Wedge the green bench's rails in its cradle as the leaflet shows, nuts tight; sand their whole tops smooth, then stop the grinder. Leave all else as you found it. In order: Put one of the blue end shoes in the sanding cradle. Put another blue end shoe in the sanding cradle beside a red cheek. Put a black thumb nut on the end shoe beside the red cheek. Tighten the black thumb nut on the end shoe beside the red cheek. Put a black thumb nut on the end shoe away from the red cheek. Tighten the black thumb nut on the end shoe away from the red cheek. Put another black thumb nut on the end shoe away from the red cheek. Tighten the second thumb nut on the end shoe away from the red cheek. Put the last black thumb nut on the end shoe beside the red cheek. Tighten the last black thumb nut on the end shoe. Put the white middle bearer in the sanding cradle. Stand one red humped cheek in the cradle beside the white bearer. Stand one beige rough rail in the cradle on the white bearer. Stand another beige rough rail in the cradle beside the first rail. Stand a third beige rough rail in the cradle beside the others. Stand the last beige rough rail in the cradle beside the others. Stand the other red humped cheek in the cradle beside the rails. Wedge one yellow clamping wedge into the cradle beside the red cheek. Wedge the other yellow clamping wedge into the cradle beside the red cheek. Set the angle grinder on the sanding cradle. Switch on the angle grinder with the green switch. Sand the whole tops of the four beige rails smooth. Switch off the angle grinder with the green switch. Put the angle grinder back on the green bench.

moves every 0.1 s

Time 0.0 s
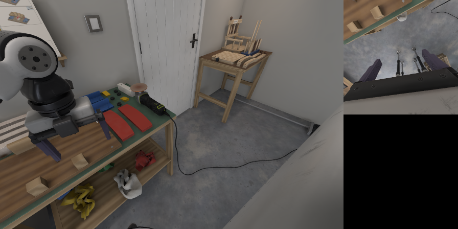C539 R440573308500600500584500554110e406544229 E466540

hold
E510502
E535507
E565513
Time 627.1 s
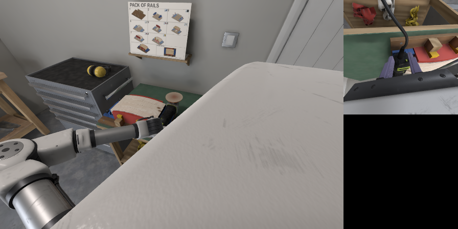C542 R479641372496582558401491506037e408571291 E448542

hold
hold
hold
hold
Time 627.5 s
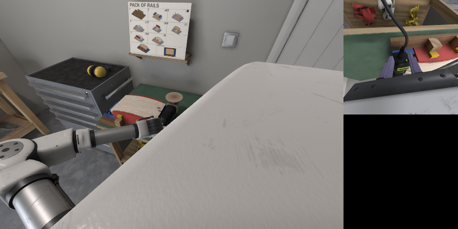C542 R479641372496582558401491506037e408571291 E448542

hold
hold
hold
hold
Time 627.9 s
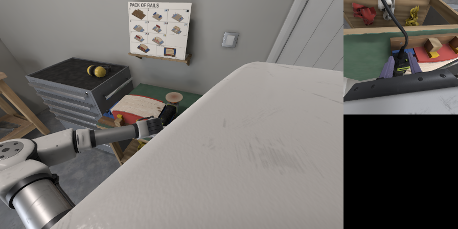C542 R479641372496582558401491506037e408571291 E448542

hold
hold
hold
hold
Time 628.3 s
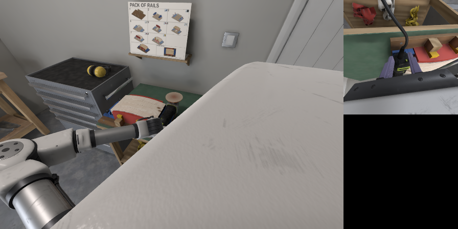C542 R479641372496582558401491506037e408571291 E448542

hold
hold
hold
hold
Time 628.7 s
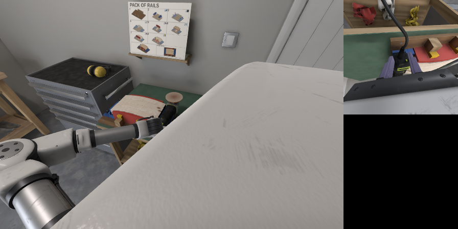C542 R479641372496582558401491506037e408571291 E448542

hold
hold
hold
hold
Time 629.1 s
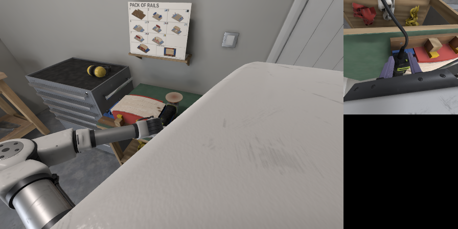C542 R479641372496582558401491506037e408571291 E448542

hold
hold
hold
hold
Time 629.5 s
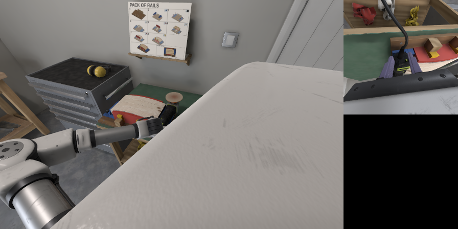C542 R479641372496582558401491506037e408571291 E448542

hold
hold
hold
hold
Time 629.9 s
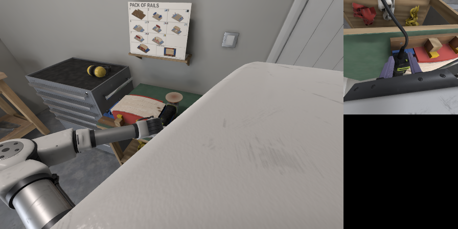C542 R479641372496582558401491506037e408571291 E448542

hold
R500501502500501499500
R500502504499501497500
R499502505498501496500
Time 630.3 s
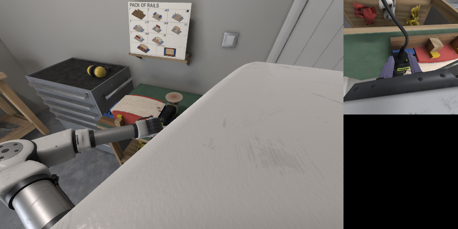C542 R480641373497582558401492506037e408572290 E448542

R499502505499501496500
R499502505499501496500
R500501505499501497500
R500500503
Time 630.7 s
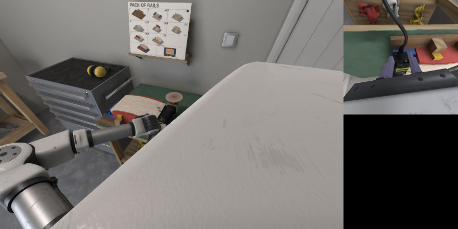C542 R479642375503583556400498508037e407573289 E448542

R501500502
R501500503
R501500503
R501500503
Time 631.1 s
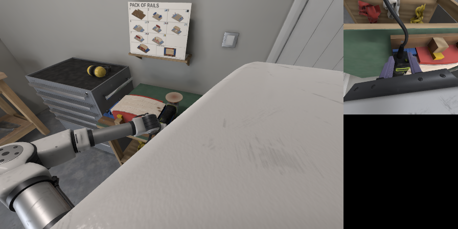C542 R480642377504583555400499508037e407573290 E448542

R501500502
R501500502
R501500503
R502500503
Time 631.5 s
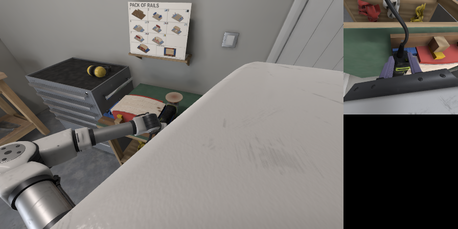C542 R480642378504583555400499508037e408574291 E448542

R502500502
R500500500
hold
hold
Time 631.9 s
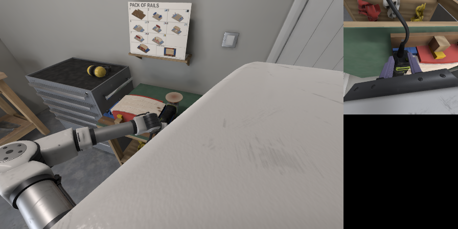C542 R480642378504583555400499508038e408574291 E448542

hold
hold
hold
hold
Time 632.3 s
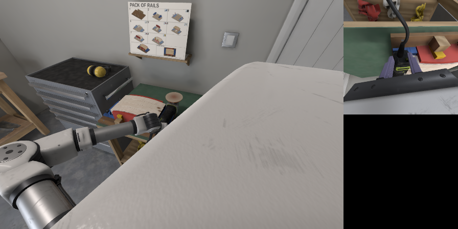C542 R480642378504583556400499508037e408574291 E448542

hold
hold
hold
R500500501
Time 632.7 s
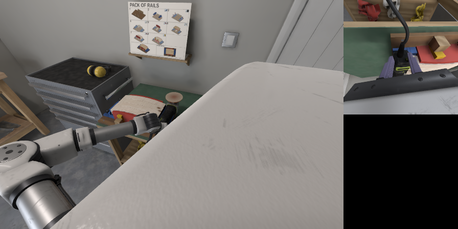C542 R480642378504583556400499508037e408574291 E448542

R501500502500500500476
hold
hold
hold
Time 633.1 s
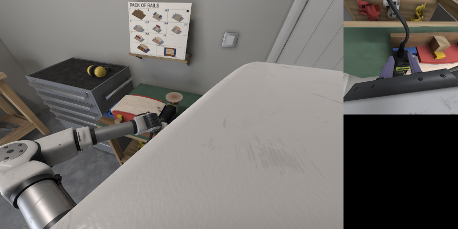C542 R480642378504583555400499508032e408574292 E448542

hold
hold
R500500501500500500496
hold
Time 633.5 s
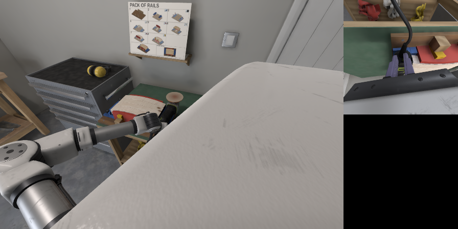C542 R480642378504583555400499508016e408574292 E448542

hold
hold
hold
hold
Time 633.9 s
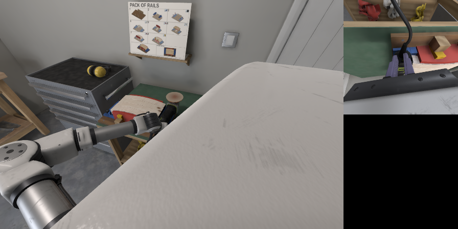C542 R480642378504583555400499508016e408574292 E448542

hold
hold
hold
hold
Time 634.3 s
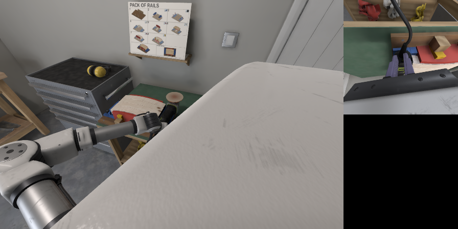C542 R480642378504583555400499508016e408574292 E448542

hold
hold
hold
hold
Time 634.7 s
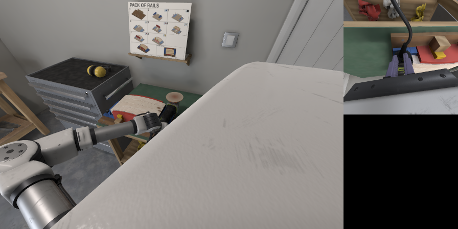C542 R480642378504583555400499508016e408574292 E448542

hold
R500500501500500500510
hold
hold
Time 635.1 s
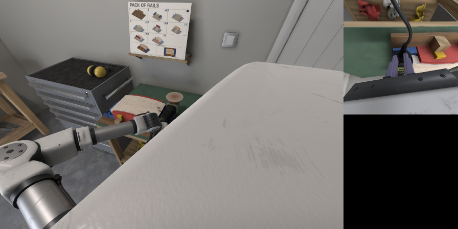C542 R480642378504583555400499508023e408574292 E448542

R500500501
hold
R498491494499502500500
R495480487498504500540
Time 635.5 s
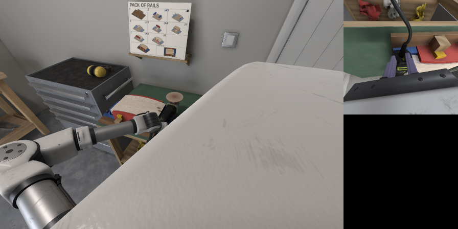C542 R480641377504584555400499509026e408572291 E448542

R499474499497506501540
R508475522496509501530
R515483540495511501500
R518492548495511501500
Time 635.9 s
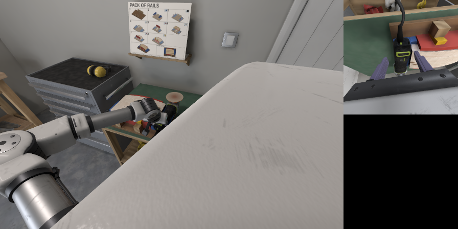C542 R483631385510587549402499522070e411566295 E448542

R518498550495511501500
R518500550496511501500
R516505544497510501500
R513512536498507500500
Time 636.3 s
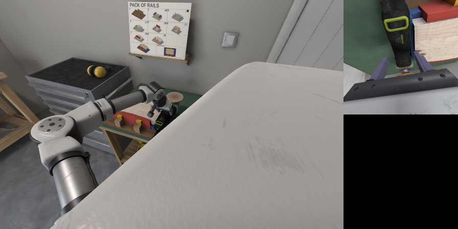C542 R491631405516590541407500537070e425570310 E448542

R508512522499504500500
R503506508
hold
R499500500
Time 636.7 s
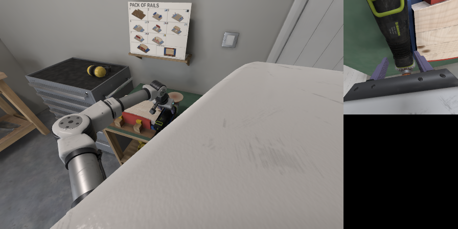C542 R493634411517590539409500541070e430573314 E448542

hold
R501507504500501501500
R502516509
R503521511501501500500
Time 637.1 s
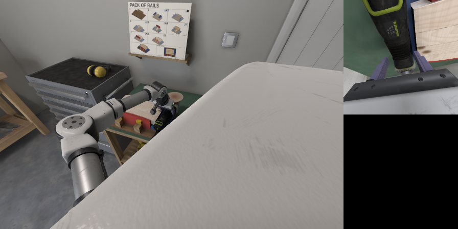C542 R493636412517590539409499541070e432575316 E448542

R503520510501501500500
R503516507
R503512505
R501507503
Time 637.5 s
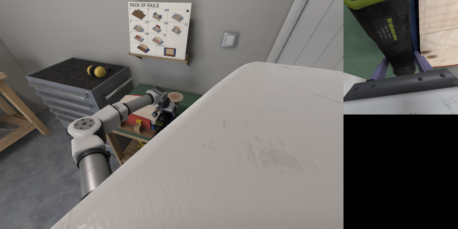C542 R495644416517590540409499542070e435579318 E448542

R500503501
hold
R500500500500500500460
R500500500500500500460
R500500500500500500460
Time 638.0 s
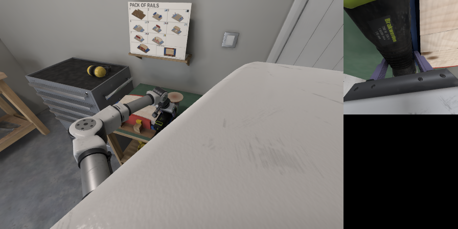C542 R495645417517590540409499542070e435579318 E448542

hold
R500500500500500500490
R500500500500500500490
R500500500500500500490
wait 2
R501488500
R504478499
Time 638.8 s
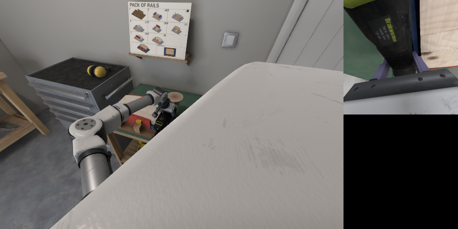C542 R495645416517590540409499542059e435579318 E448542

R521476495
R540482488501500500500
R551489482501500500500
R550494482501499499500
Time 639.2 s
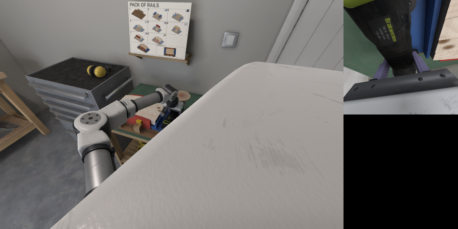C542 R509640412516590540409499541059e440575320 E448542

R550497482
R551500482500500499500
R551500483
R550501483500499500500
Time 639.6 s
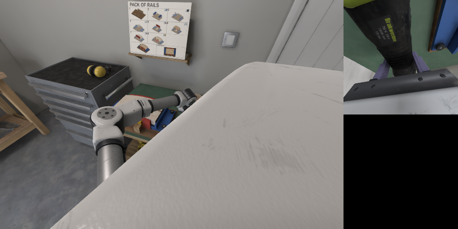C542 R530642404516590540408499539059e450575325 E448542

R550500482
R551500482500499499500
R551500482
R550500482
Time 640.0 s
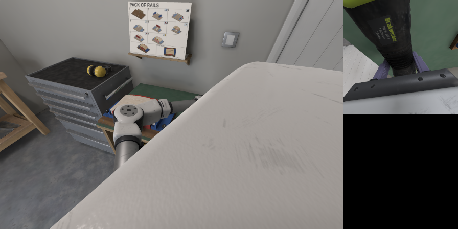C542 R553645397516591539407500537059e465576330 E448542

R548500483501499499500
R544502485
R530508489
R513512494
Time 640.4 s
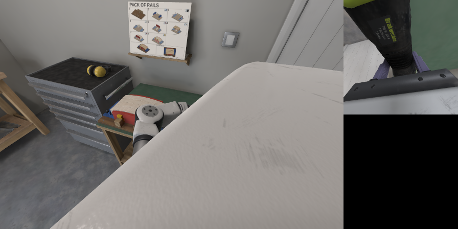C542 R571649391516590540407500536059e480579332 E448542

R502508498
hold
hold
hold
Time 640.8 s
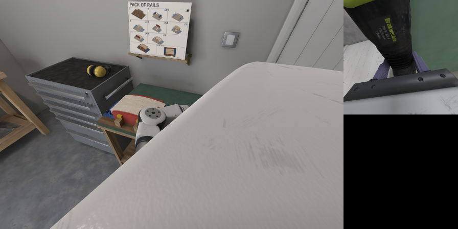C542 R572653391516590540407501536059e481581332 E448542

hold
hold
R499493498
hold
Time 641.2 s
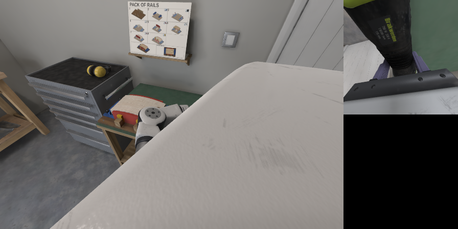C542 R572652391516590540407500536059e481581332 E448542

hold
hold
hold
hold
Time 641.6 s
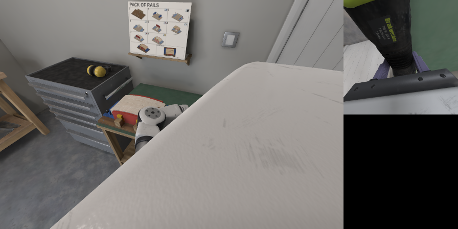C542 R571652391516590540407500536059e481580332 E448542

hold
hold
hold
hold
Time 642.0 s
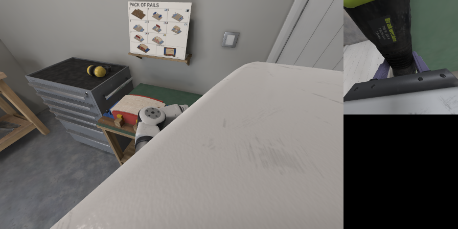C542 R571652391516590540407500536059e481580332 E448542

hold
R500496498
R500498498
R500500498
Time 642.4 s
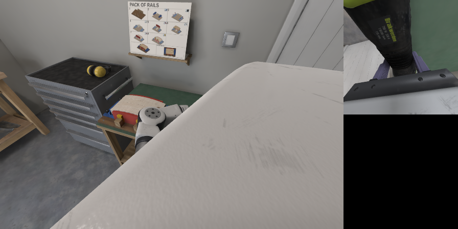C542 R572653391516590540407500536059e481581332 E448542

R499500499
R499499498
R500499498
R500499498
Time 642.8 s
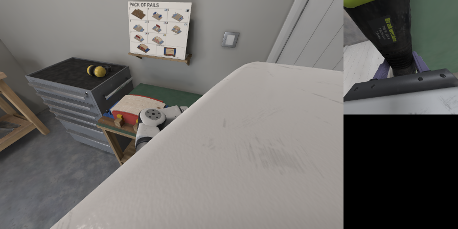C542 R571655390516590540407500536059e481582332 E448542

R500498499
R500498499
R500498499
R500499498
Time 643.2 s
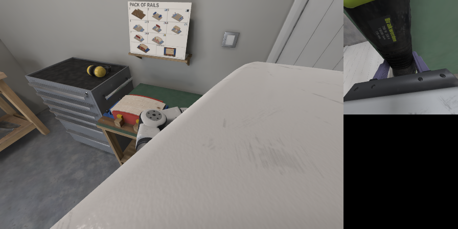C542 R572657390516590540407500536059e481583332 E448542

R499499498
hold
R500495499
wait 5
R500499500500500500519
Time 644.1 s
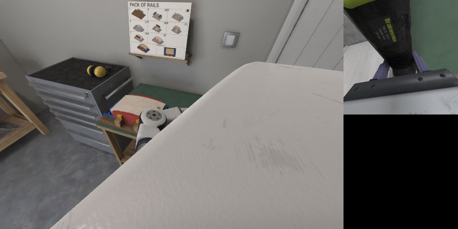C542 R572657390516590540407500536059e481583332 E448542

hold
R499499499
hold
hold
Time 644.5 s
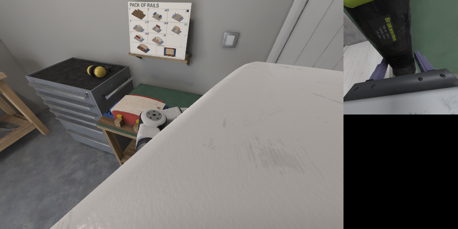C542 R572657391516590540407501536078e481583332 E448542

hold
R499497497
R497484492
R495469487500500500532
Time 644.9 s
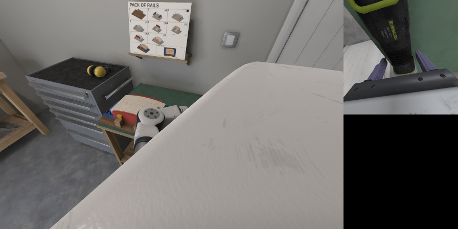C542 R571654389516590540407501536078e480581332 E448542

R494459486
R495455487
R496454488
R497455489
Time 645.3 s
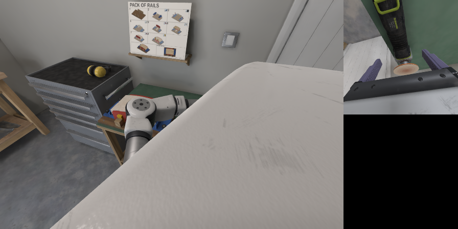C542 R569633383516590540407501536110e474571331 E448542

R497460491
R497470493
R499484497
hold
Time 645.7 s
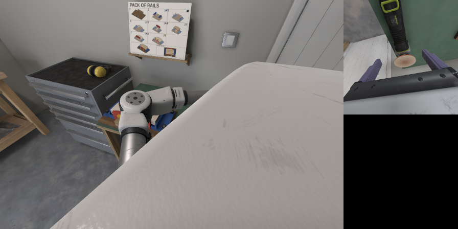C542 R568622380516590540407500536110e472564330 E448542

hold
hold
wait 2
R500501500
hold
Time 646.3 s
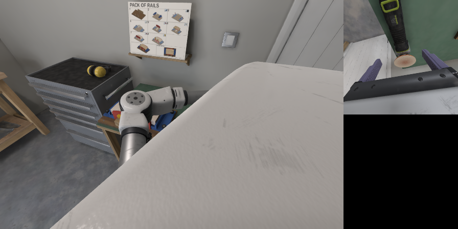C542 R568622380516590540407500536110e472564330 E448542

R500501500
hold
hold
hold
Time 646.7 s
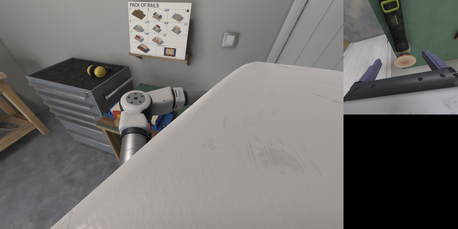C542 R568623380516590540407500536110e472564330 E448542

hold
hold
hold
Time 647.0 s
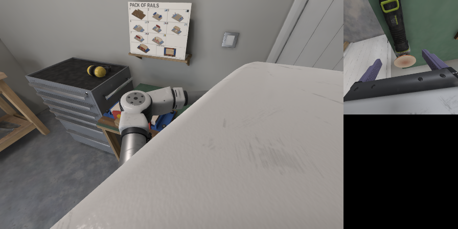C542 R568623380516590540407500536110e472564330 E448542

hold
hold
hold
hold
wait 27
done
